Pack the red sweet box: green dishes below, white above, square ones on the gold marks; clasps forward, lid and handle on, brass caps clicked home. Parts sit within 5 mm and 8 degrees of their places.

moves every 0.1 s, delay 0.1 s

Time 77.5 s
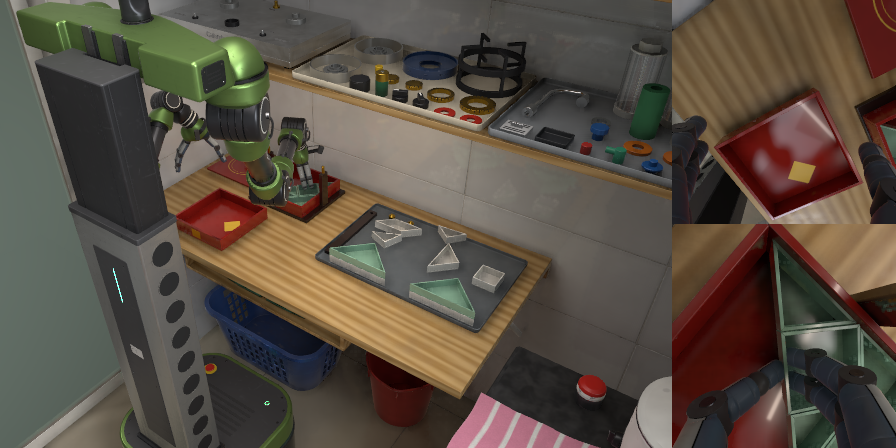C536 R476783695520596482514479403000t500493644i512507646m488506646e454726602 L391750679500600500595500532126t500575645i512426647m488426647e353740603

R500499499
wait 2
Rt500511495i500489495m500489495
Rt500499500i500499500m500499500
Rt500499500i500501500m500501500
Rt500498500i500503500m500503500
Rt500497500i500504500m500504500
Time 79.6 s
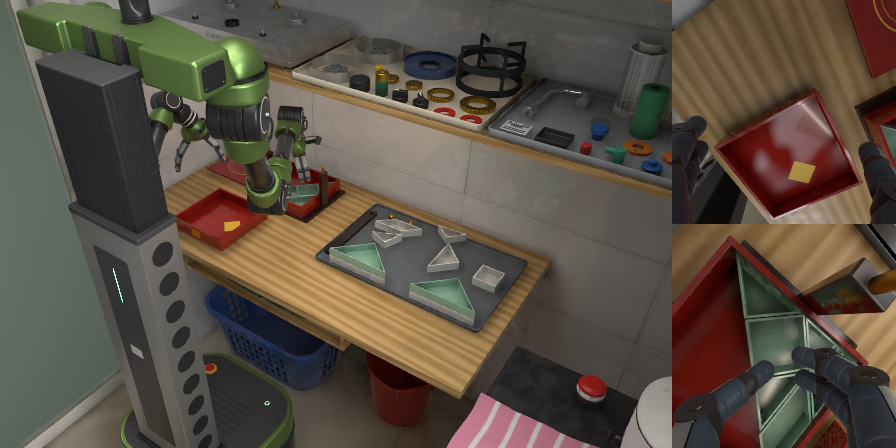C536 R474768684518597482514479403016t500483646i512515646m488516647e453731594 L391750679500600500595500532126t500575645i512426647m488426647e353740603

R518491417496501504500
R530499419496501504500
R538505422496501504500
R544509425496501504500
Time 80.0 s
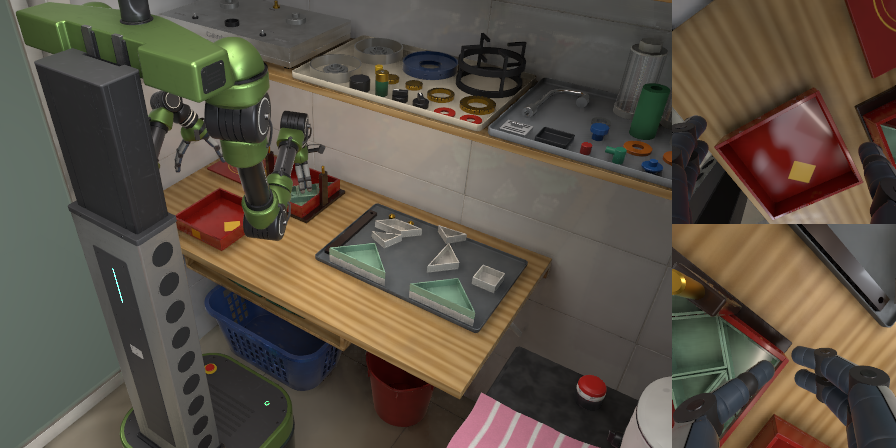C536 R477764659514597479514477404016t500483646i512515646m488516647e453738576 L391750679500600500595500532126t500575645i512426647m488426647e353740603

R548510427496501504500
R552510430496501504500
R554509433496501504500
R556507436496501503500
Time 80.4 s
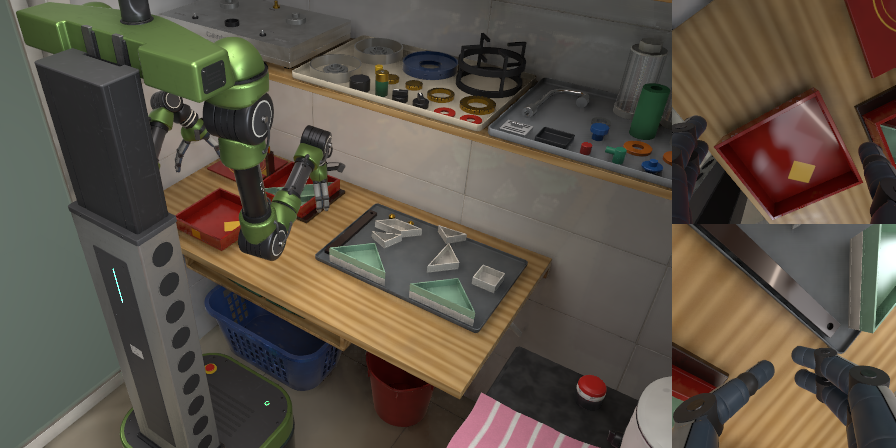C536 R491767636509597476514475404016t500483646i512515646m488516647e451740561 L391750679500600500595500532126t500575645i512426647m488426647e353740603

R554505441497501503500
R550503448497501502500
R544502456
R536501465
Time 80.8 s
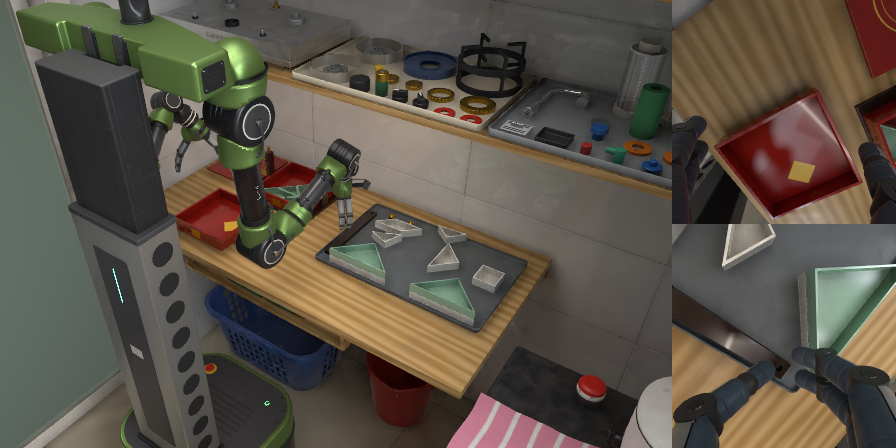C536 R508769616505596473514472405016t500483646i512515646m488516647e451741557 L391750679500600500595500532126t500575645i512426647m488426647e353740603

R526500475
hold
R507499493
hold
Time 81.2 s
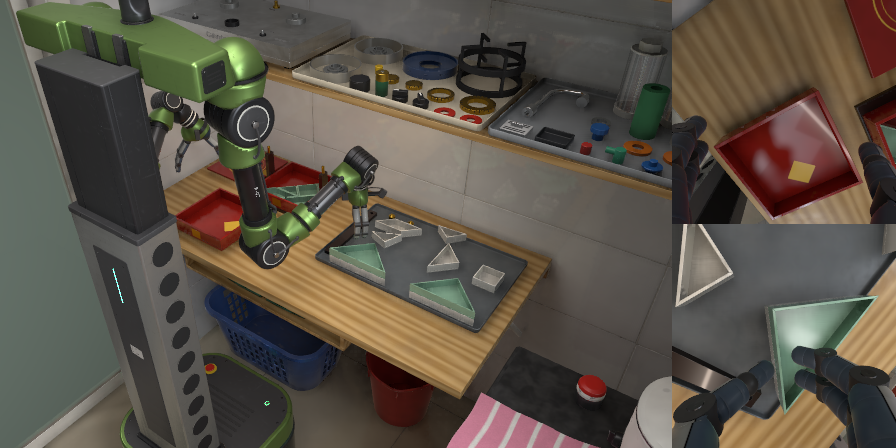C536 R517769607504596472514471405016t500483646i512515646m488516647e453741557 L392750679500600500595500532126t500575645i512426647m488426647e353740603

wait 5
R499500500
hold
hold
R499512499
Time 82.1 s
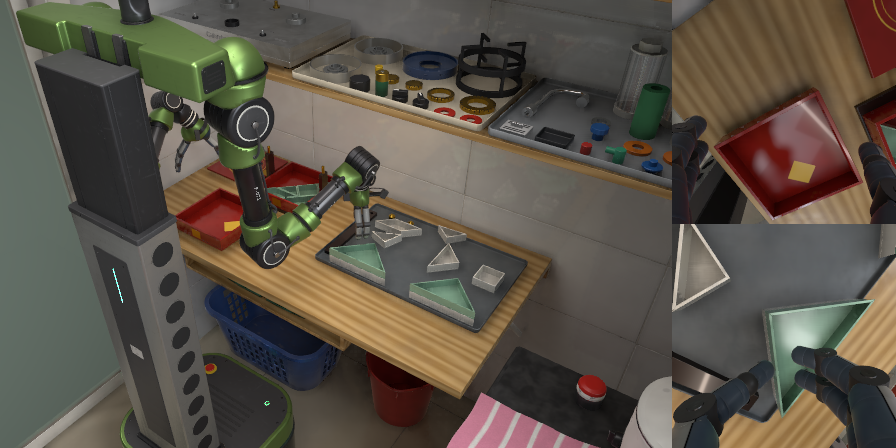C536 R518769607505596471514471405016t500483646i512515646m488516647e453741557 L391750679500600500595500532126t500575645i512426647m488426647e353740603

R499524499
R499532499
R499531499
R499522499
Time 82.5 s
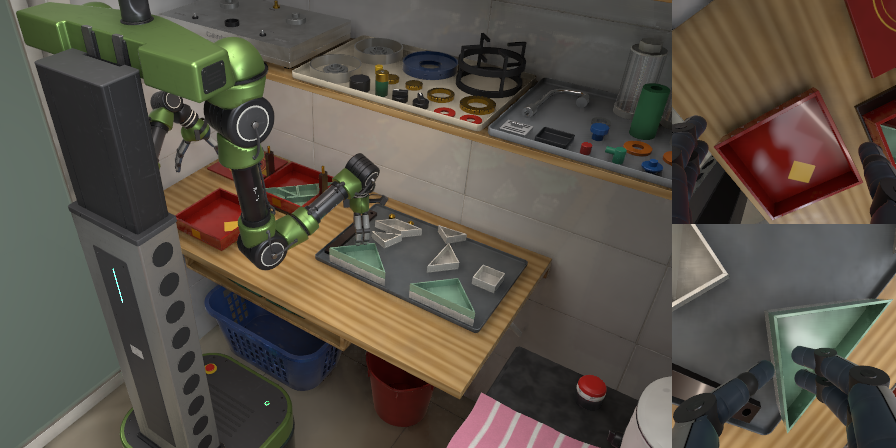C536 R518776607504596471514471405016t500483646i512515646m488516647e452741556 L391750679500600500595500532126t500575645i512426647m488426647e353740603

hold
hold
hold
hold
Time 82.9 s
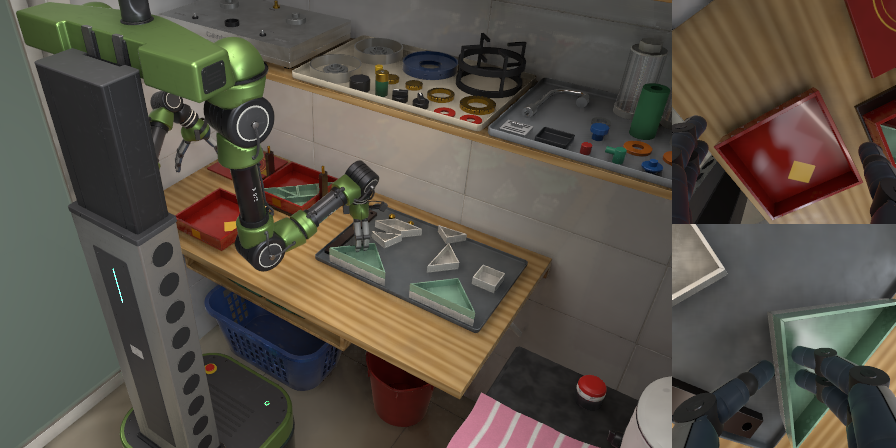C536 R518781607504596471514471405016t500483646i512515646m488516647e451741555 L391750679500600500595500532126t500575645i512426647m488426647e353740603

Rt500505500i500497501m500495500
Rt500506500i500496501m500494500
Ri500495500
Rt500506500i500494500m500494500
Rt500506500i500494500m500494500
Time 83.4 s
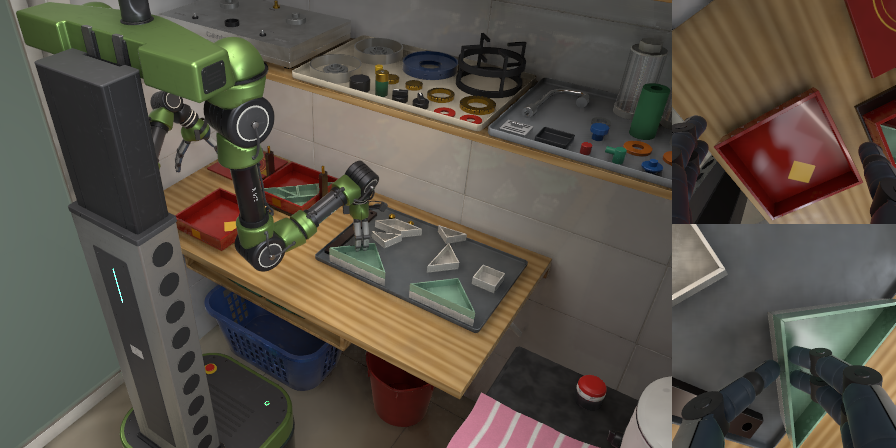C536 R518781607505596471514471405006t500488646i512511647m488511647e451741555 L391750679500600500595500532126t500575645i512426647m488426647e353740603

Rt500506500i500494500m500494500
Rt500505498i500496498m500495498
Rt500514492i500489494m500488494
Rt500523486i500482490m500481490
Rt500525484i500480489m500480488
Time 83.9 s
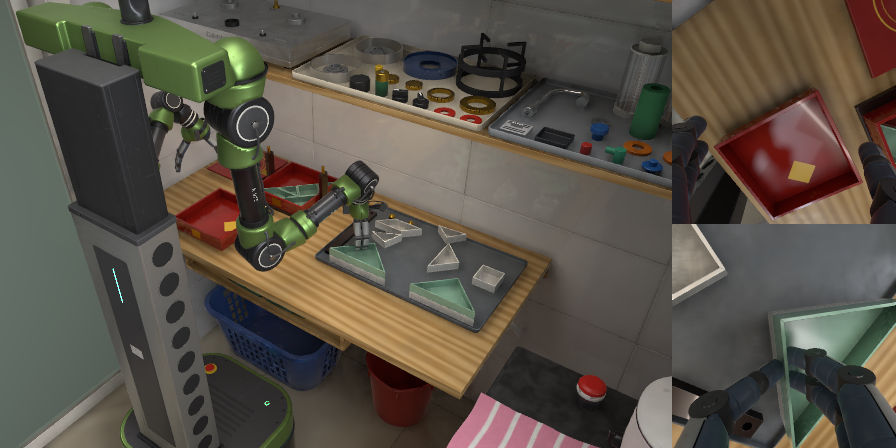C536 R518781607504596471514471405000t500492645i512508647m488508647e451741555 L391750679500600500595500532126t500575645i512426647m488426647e353740603

R499498500i500480489m500479488
R499490500t500523486m500479489
R499480500
R500471499
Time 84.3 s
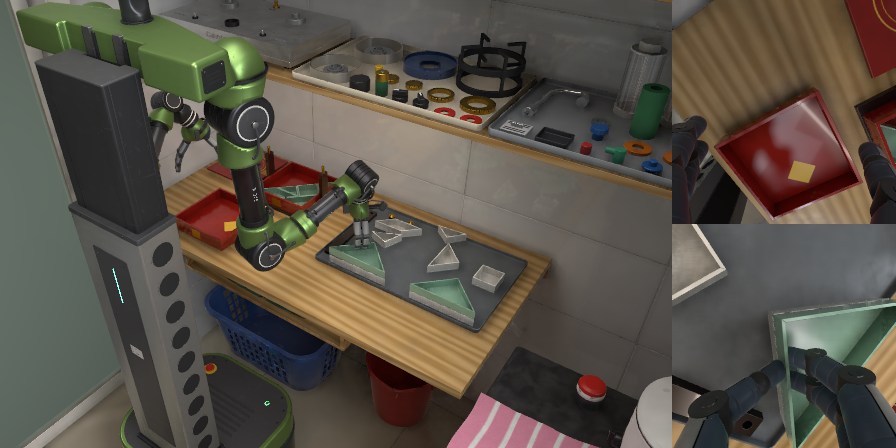C536 R518780607504596471514471405000t500494644i512508646m488507647e451741555 L392750679500600500595500532126t500575645i512426647m488426647e353740603

R499469499
R500476499
R499486499
hold
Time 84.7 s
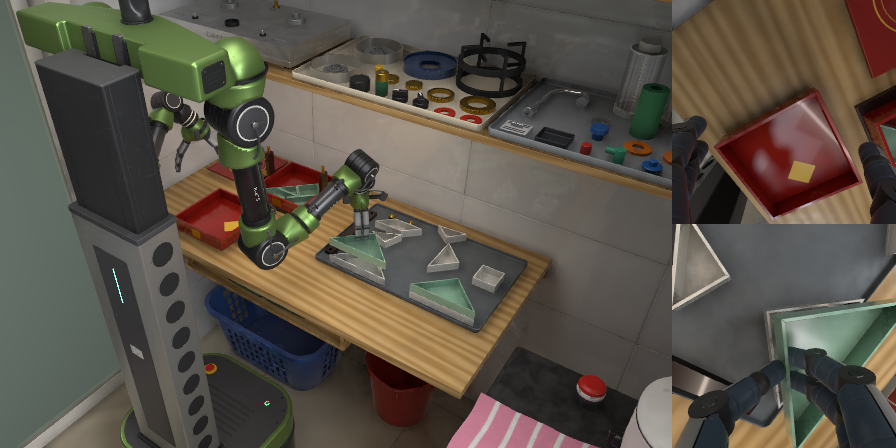C536 R518771607505596472514471405000t500494644i512508646m488507647e452741557 L391750679500600500595500532126t500575645i512426647m488426647e353740603

hold
hold
hold
R487497501500491500500
R473495502500481500500
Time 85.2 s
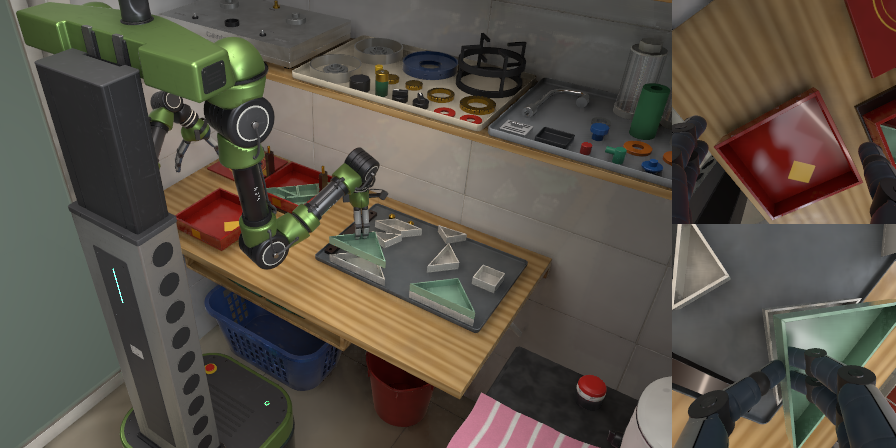C536 R518770607505596471514471405000t500494644i512508646m488507647e453741557 L391750679500600500595500532126t500575645i512426647m488426647e353740603

R456492504501468499500
R445491507502459498500
R440489514505452496500
R440489520508449494500
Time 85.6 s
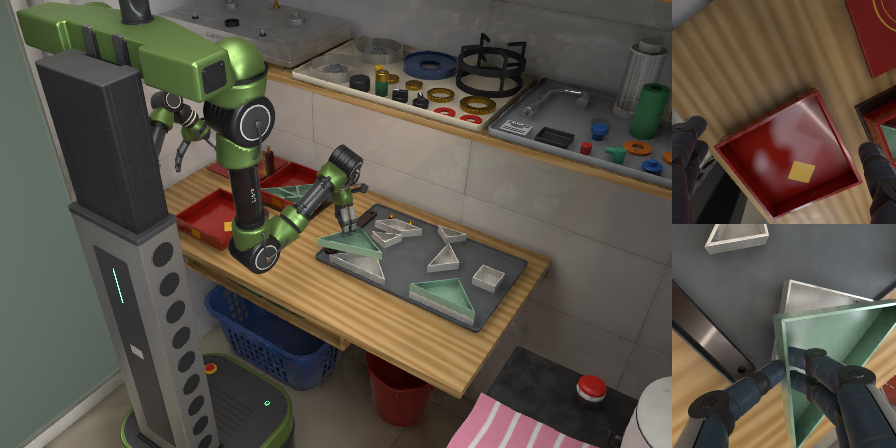C536 R505768609515596476544472415000t500494644i512508646m488507647e447741553 L391750679500600500595500532126t500575645i512426647m488426647e353740603

R440488526510447492500
R440487529512446491500
R439486531512446491500
R438485533513446491500
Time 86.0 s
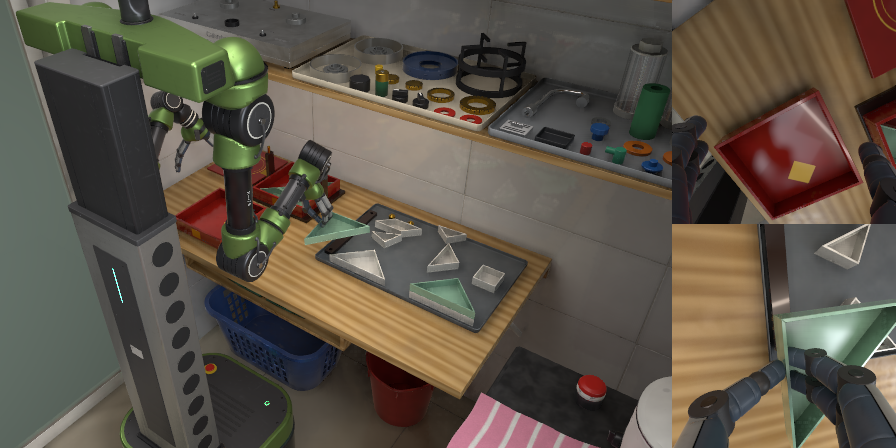C536 R487764618532595500582472450000t500494644i512508646m488507647e441740544 L391750679500600500595500532126t500575645i512426647m488426647e353740603

R438486537513446490500
R438486542513446489500
R441487548513446488500
R445487555514447486500
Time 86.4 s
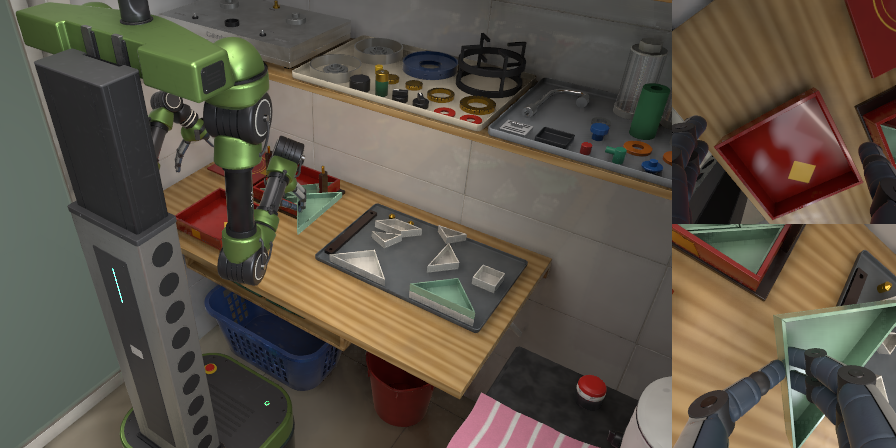C536 R468760631534589532594465499000t500494644i512508646m488507647e442740538 L391750679500600500595500532126t500575645i512426647m488426647e353740603

R454489560514448484500
R463490563514449481500
R474492562513450478500
R483493559511451475500
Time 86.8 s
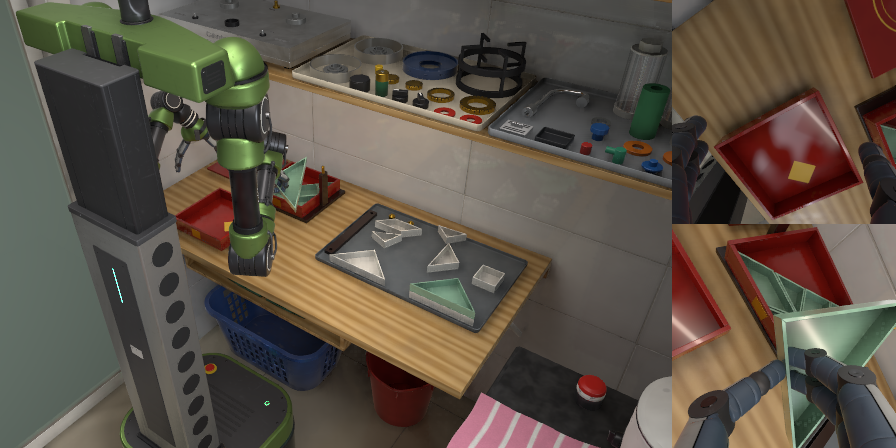C536 R455757651523576560573446541000t500494644i512508646m488507647e446741546 L391750679500600500595500532126t500575645i512426647m488426647e353740603

R492496553508452472500t500522487i500479489m500478488
R497499548505453470500
R501503541502453469500
R502506535498453469500
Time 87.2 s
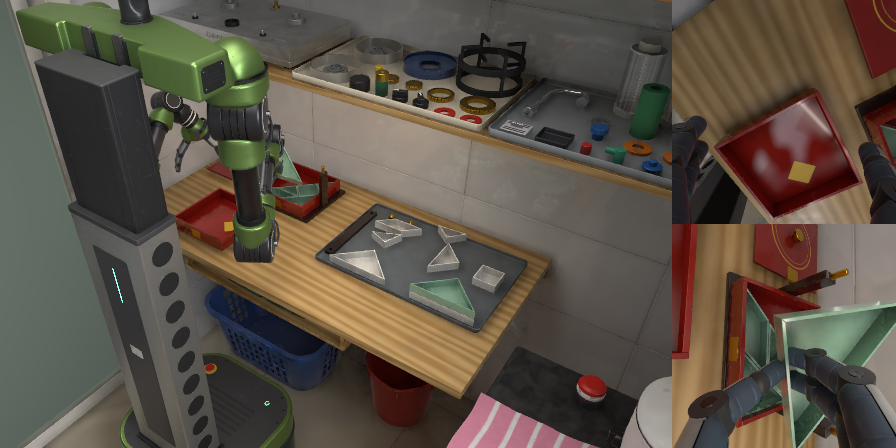C536 R452756669509566574525426563000t500494644i512508646m488507647e447741558 L391750679500600500595500532126t500575645i512426647m488426647e353740603

R503510529494453470500
R504513525490453472500
R505516520486453474500
R505518516482453476500
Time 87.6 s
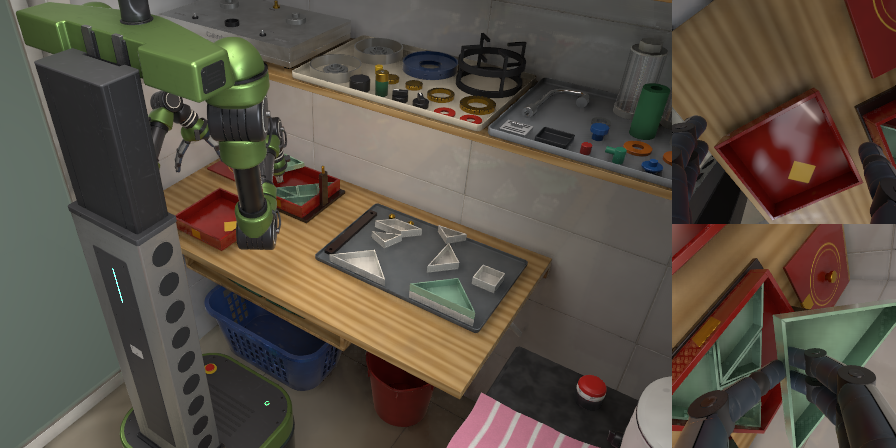C536 R453759679492571570467432566000t500494644i512508646m488507647e447739570 L391750679500600500595500532126t500575645i512426647m488426647e353740603

R506519512479452480500
R506518510476452484500
R507517507473453489500
R508515507472453492500
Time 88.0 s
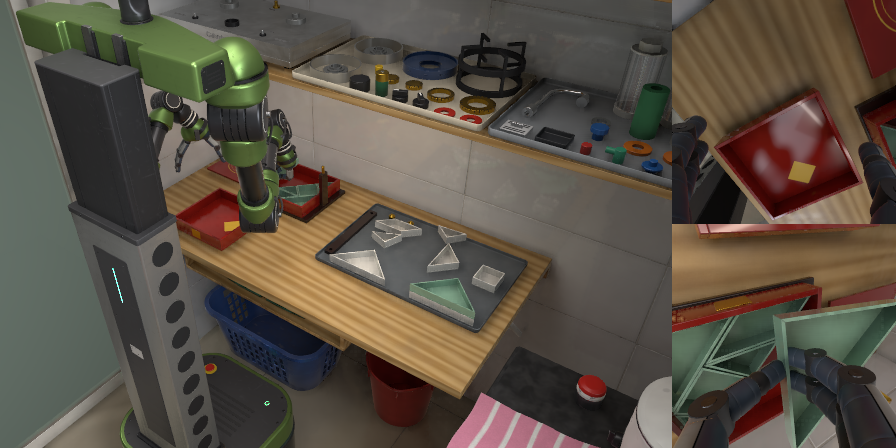C536 R455766683479588543424458550000t500494644i512508646m488507647e448736583 L391750679500600500595500532126t500575645i512426647m488426647e353740603

R512511516476452495500
R516508528482451497500
R520505540489454499500
R523504545494461500500
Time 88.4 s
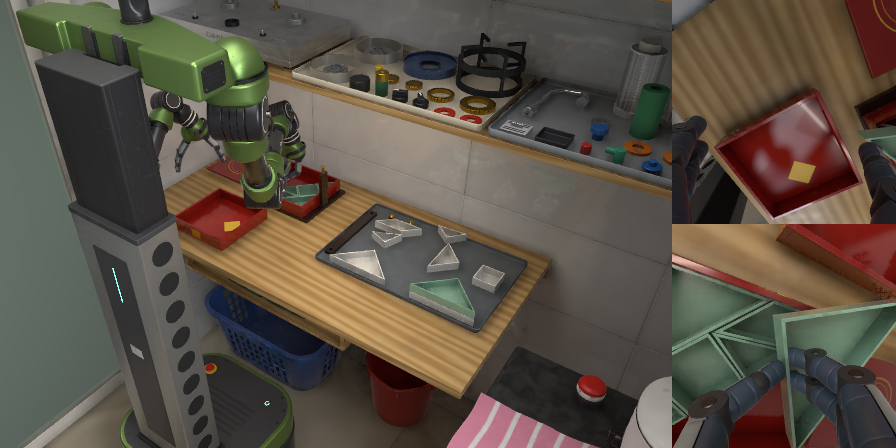C536 R458770688471596505405470513000t500494644i512508646m488507647e450728600 L391750679500600500595500532126t500575645i512426647m488426647e353740603

R522502543498474500500
R519501536
R513500523
hold
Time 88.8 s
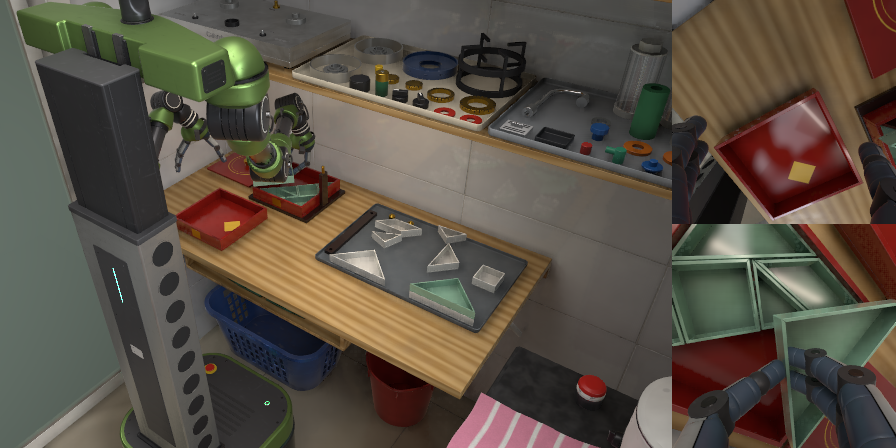C536 R465772701471595492405470487000t500494644i512508646m488507647e454716616 L391750679500600500595500532126t500575645i512426647m488426647e353740603

hold
hold
R500499500501500500500
Rt500521488
R500499499
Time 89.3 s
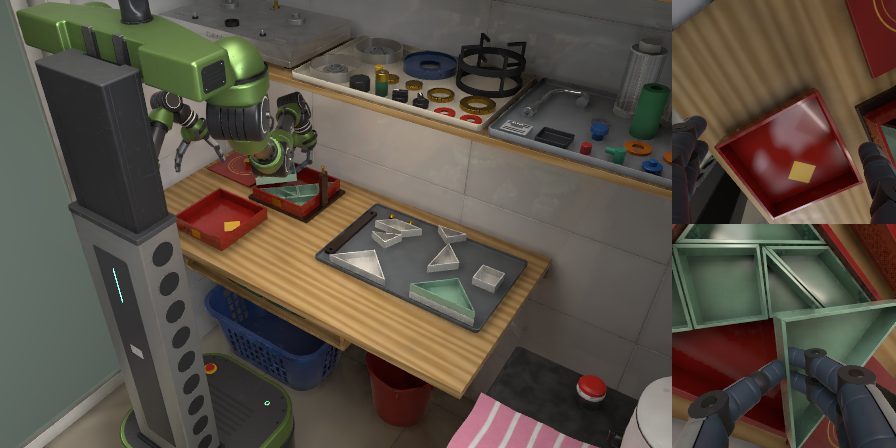C536 R466772703471596493405471486000t500494644i512508646m488507647e455713618 L391750679500600500595500532126t500575645i512426647m488426647e353740603

R500499499
R500502502501500501500
R500506504
R501509504
R500511503501500501500
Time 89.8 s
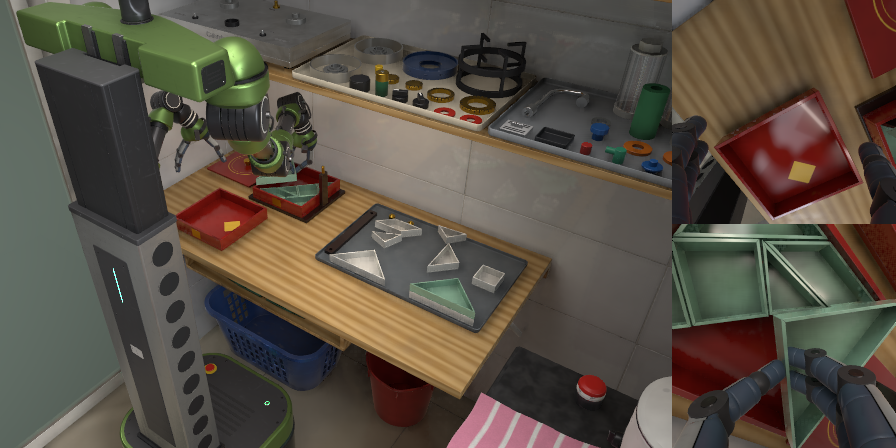C536 R466772704471595494406470486000t500494644i512508646m488507647e455713619 L391750679500600500595500532126t500575645i512426647m488426647e353740603

R499510502
R497507502
R497506501
R498506500
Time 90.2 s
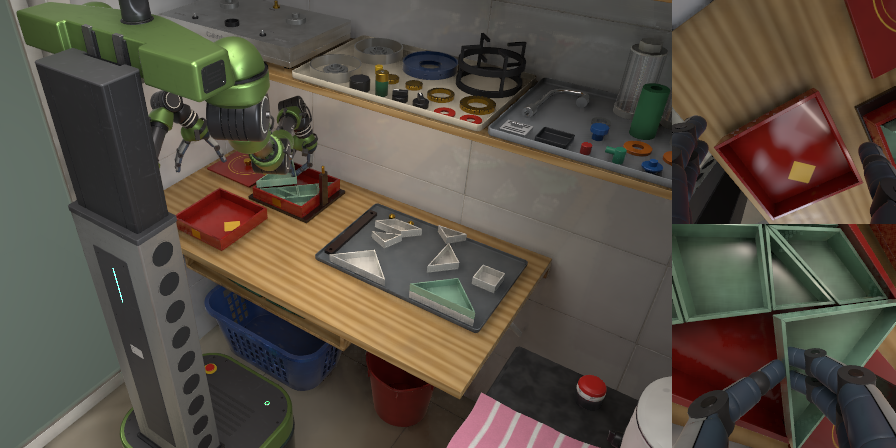C536 R466776705470595494406470486000t500494644i512508646m488507647e455712620 L391750679500600500595500532126t500575645i512426647m488426647e353740603

R499510499
R500514499
R500515499
R500514499
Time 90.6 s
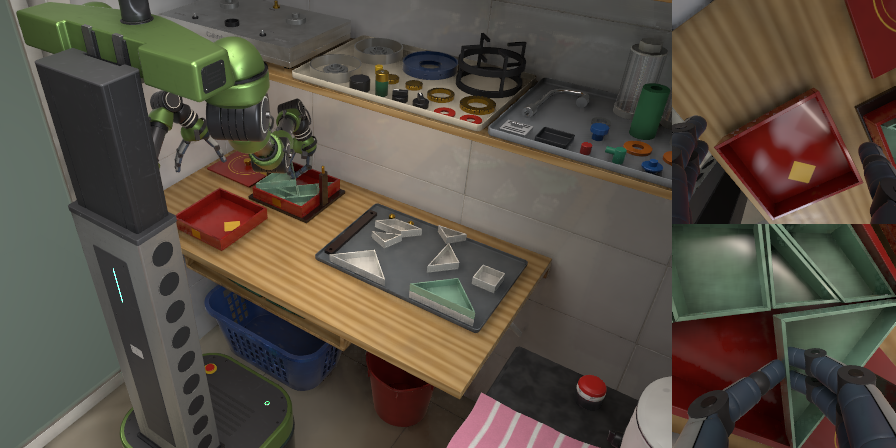C536 R466779706470595494406470486000t500494644i512508646m488507647e455711621 L391750679500600500595500532126t500575645i512426647m488426647e353740603

R500510498
R499505497
hold
hold
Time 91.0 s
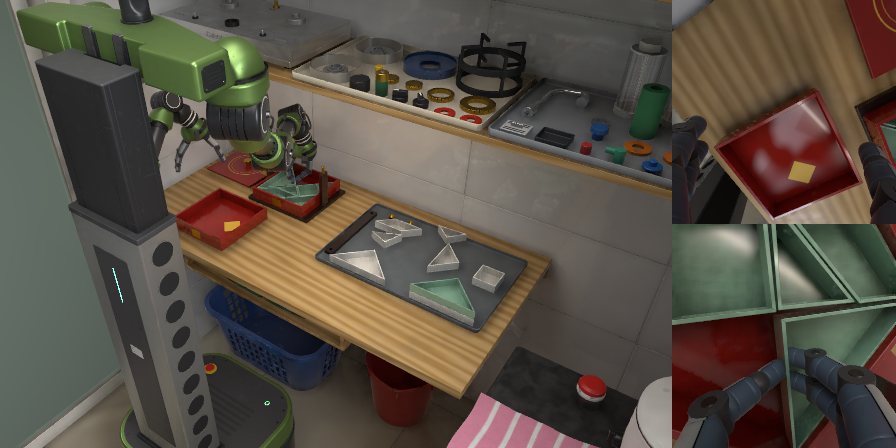C536 R466783705470595494406470486000t500494644i512508646m488507647e455710621 L391750679500600500595500532126t500575645i512426647m488426647e353740603

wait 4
R501499498t500521489i500478488
hold
hold
Rt500511495i500489495m500488495
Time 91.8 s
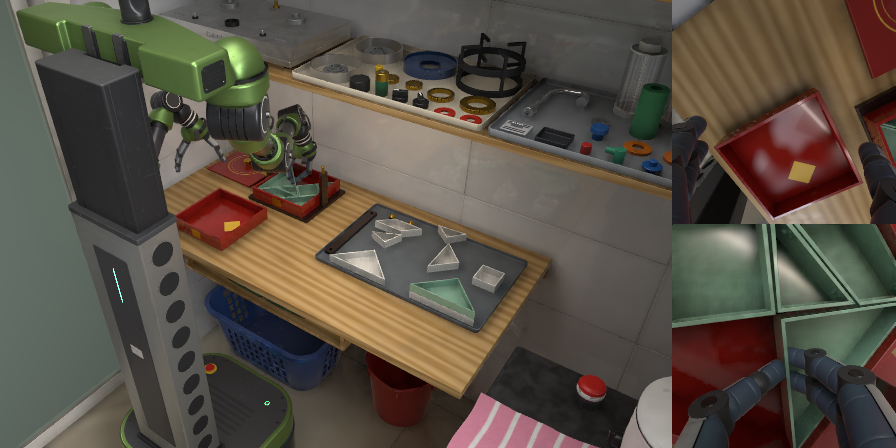C536 R465783705470595495406470486000t500493645i512507646m488507647e455711621 L391750679500600500595500532126t500575645i512426647m488426647e353740603

Rt500500499i500500501m500500501
Rt500499500i500502500m500502500
Rt500498500i500503500m500503500
Rt500497500i500504499m500503499
Rt500493499i500506499m500507499
Rt500493500i500505500m500506500
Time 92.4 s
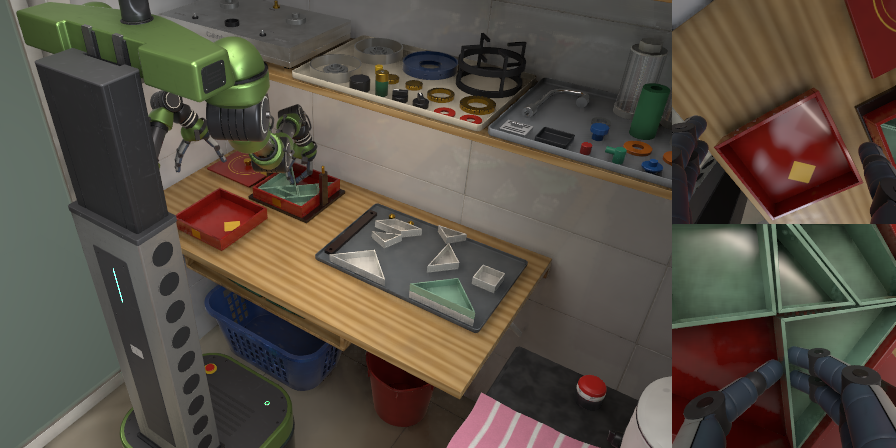C536 R466783705470595495406470486005t500490645i512511647m488511647e455711621 L391750679500600500595500532126t500575645i512426647m488426647e353740603

Rm500504500
hold
hold
R500491498
R500476498
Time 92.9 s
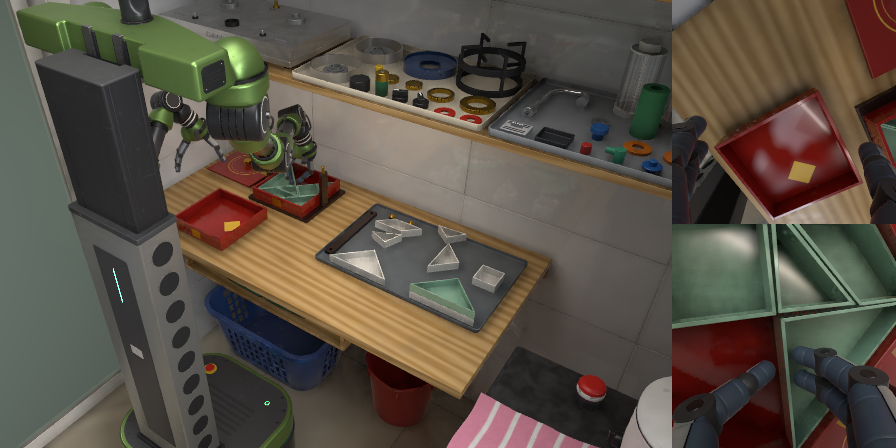C536 R466783705470595495406470486015t500484645i512515647m488515647e455711621 L391750679500600500595500532126t500575645i512426647m488426647e353740603

R500470498
R500476499
hold
hold
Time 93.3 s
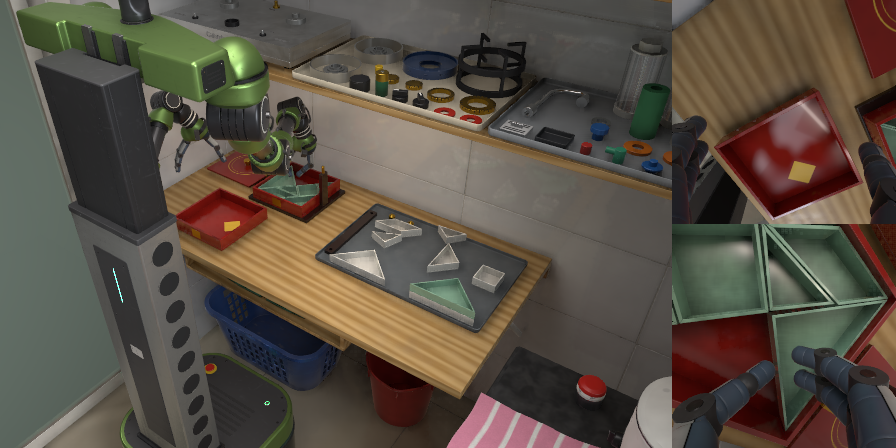C536 R466776705470595495406470486015t500484645i512515647m488515647e455712619 L391750679500600500595500532126t500575645i512426647m488426647e353740603

hold
hold
hold
R500485498500501500500t500491501i500509500m500509500
R502469497500502500500t500483501i500517500m500517500
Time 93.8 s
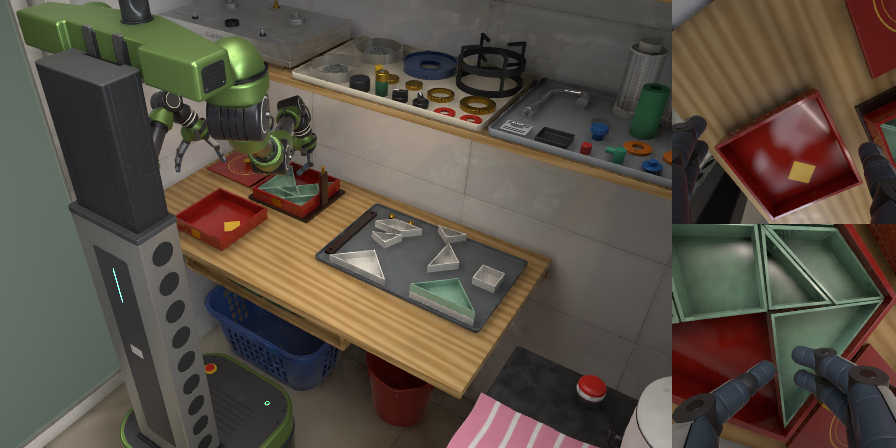C536 R466775705470595495406470486015t500483645i512515647m488516647e455712620 L391750679500600500595500532126t500575645i512426647m488426647e353740603

R510451490500504499500t500476500i500525500m500524500
R520442480500506498500t500473500i500528500m500528500
R536446466500508497500t500478500i500522500m500522500
R549457453500509497500
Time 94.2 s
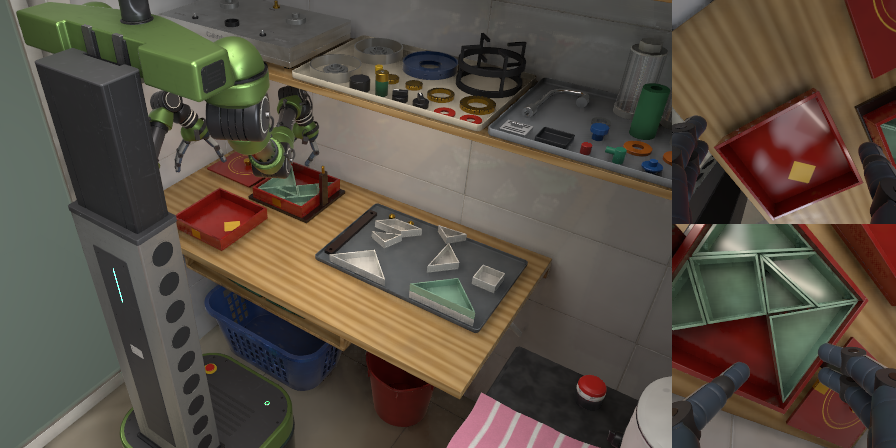C536 R468763703471596496405471489060t500461646i512538647m488537647e456714618 L391750679500600500595500532126t500575645i512426647m488426647e353740603

R560470444500510497500
R565480439500510497500
R567487437499511496500
R568490436499512496500
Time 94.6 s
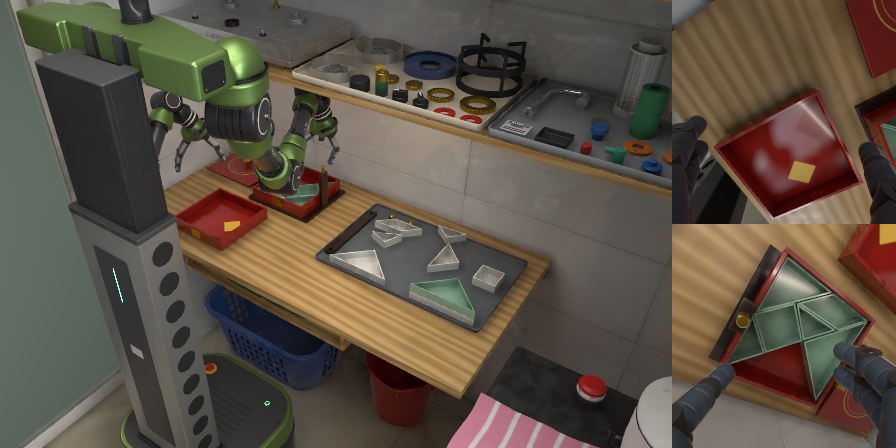C536 R487751685474597500403474500087t500448646i512551647m488551647e461721608 L391750679500600500595500532126t500575645i512426647m488426647e353740603

R568491436499512495500
R568492436499512495500
R566494435499512495500
R564497433498513495500
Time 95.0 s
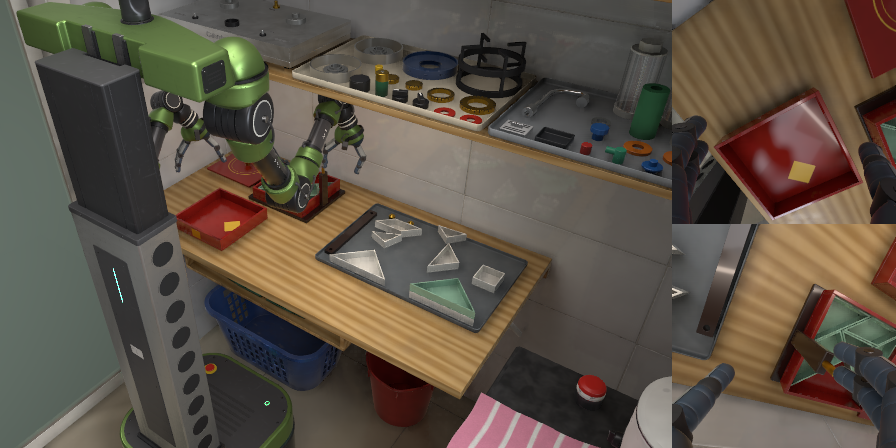C536 R508748665479598503403479513087t500447646i512551647m488551647e467727597 L391750679500600500595500532126t500575645i512426647m488426647e353740603

R560502430498513495500
R556507428498513495500
R551513425498513495500
R546517423498513495500
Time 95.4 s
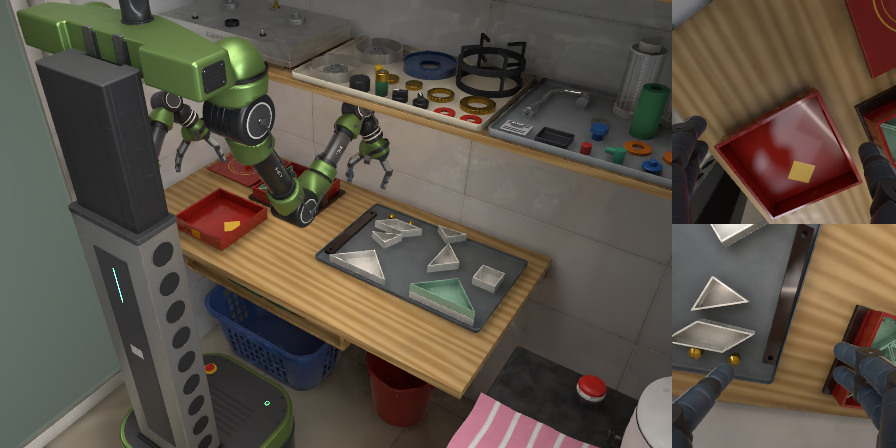C536 R527749643484599504405484527087t500447646i512551647m488551647e472731586 L391750679500600500595500532126t500575645i512426647m488426647e353740603

R543520422498513495500
R541522421498513495500
R540523421498513495500
R540523421498513496500
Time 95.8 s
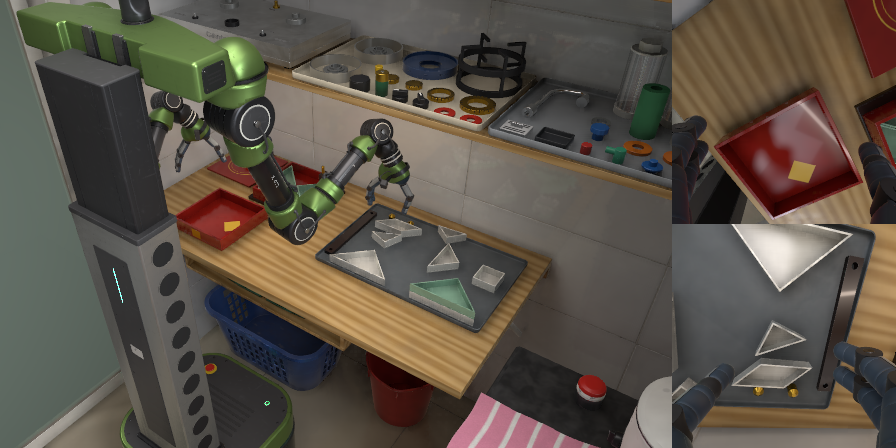C536 R540756618489599504409489540087t500447646i512551647m488551647e471735574 L391750679500600500595500532126t500575645i512426647m488426647e353740603

R540523422498513496500
R540523421498512496500
R540522421497512496500
R540520421497511496500
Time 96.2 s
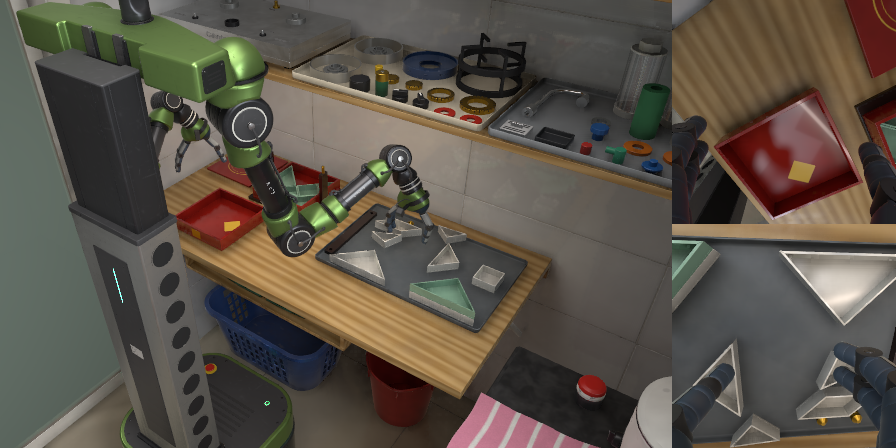C536 R553763593494600504415493553087t500447646i512551647m488551647e470737565 L392750679500600500595500532126t500575645i512426647m488426647e353740603

R541516421497511496500
R540513423498510496500
R537508428498509496500
R533505435498508497500
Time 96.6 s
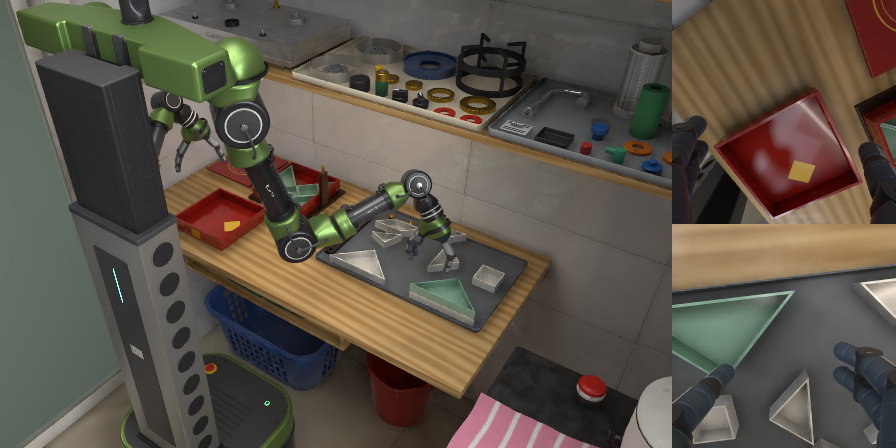C536 R565769568497600502422497563087t500447646i512551647m488551647e472737559 L392750679500600500595500532126t500575645i512426647m488426647e353740603

R527502447498506497500
R522500458498504498500
R514499473
hold
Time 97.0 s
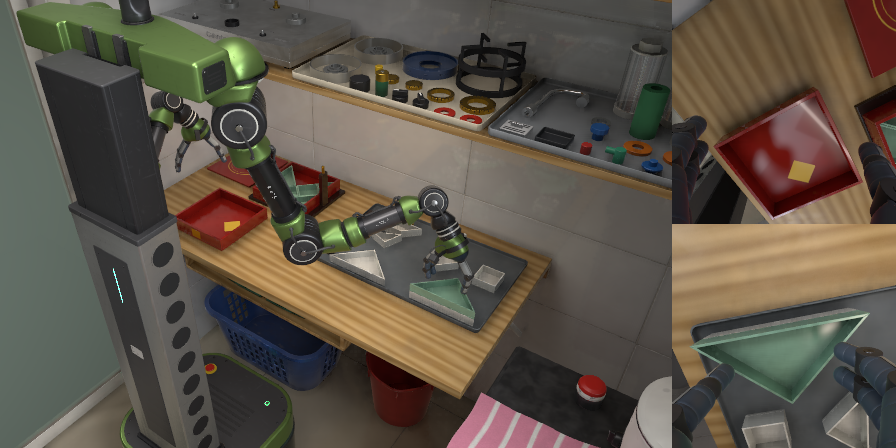C536 R574770551499600500426499567087t500447646i512551647m488551647e477736555 L392750679500600500595500532126t500575645i512426647m488426647e353740603

hold
hold
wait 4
R498499501
R497499501
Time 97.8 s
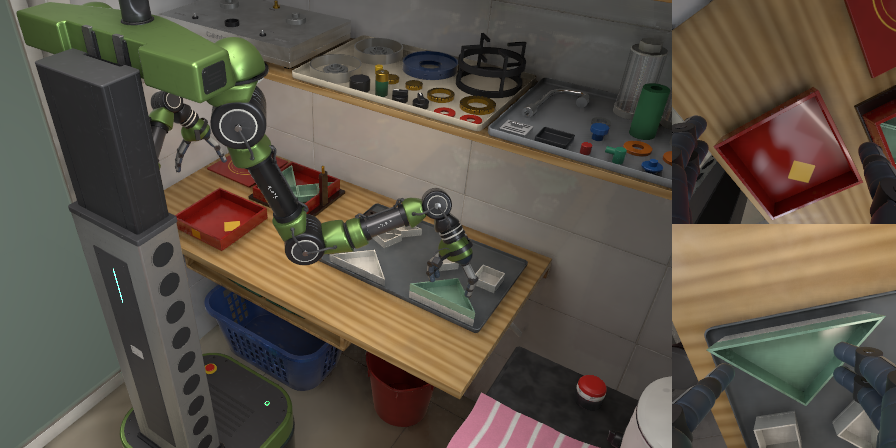C536 R575770549500600499426500568087t500447646i512551647m488551647e479735555 L392750679500600500595500532126t500575645i512426647m488426647e353740603

hold
hold
R499499500
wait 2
R499512500
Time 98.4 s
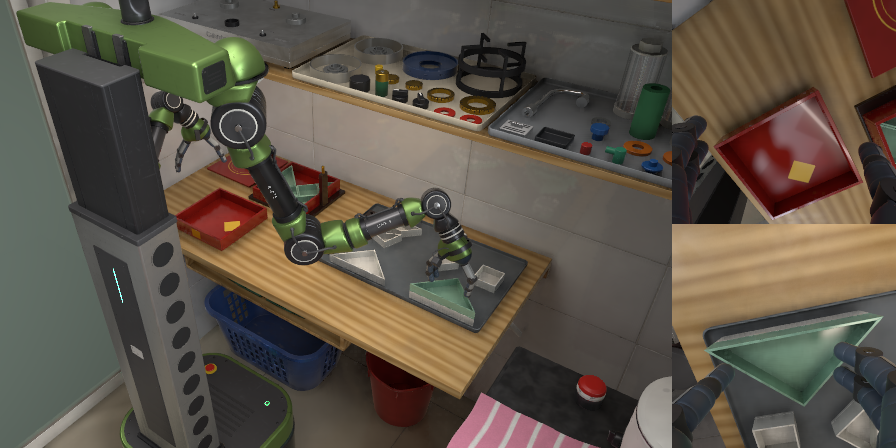C536 R575770549500600499426500568087t500447646i512551647m488551647e478735555 L392750679500600500595500532126t500575645i512426647m488426647e353740603

R499524500
R498532500
R499531500
R499522500
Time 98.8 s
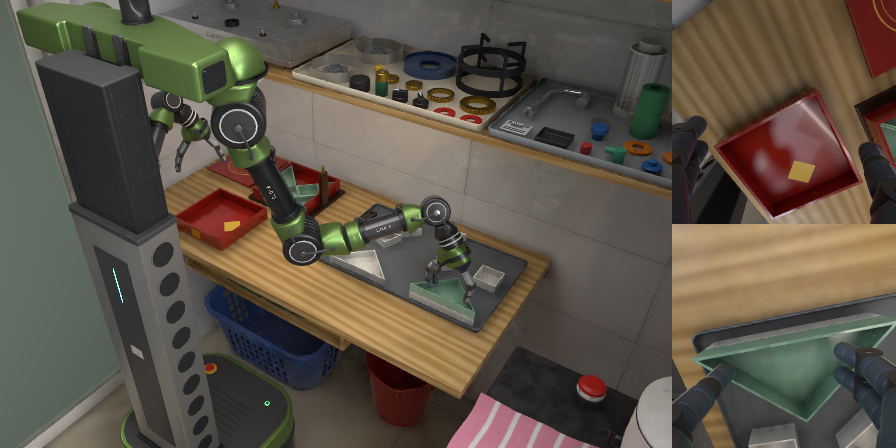C536 R574777550500600499426500568087t500447646i512551647m488551647e477736555 L392750679500600500595500532126t500575645i512426647m488426647e353740603

hold
hold
R498501499
hold
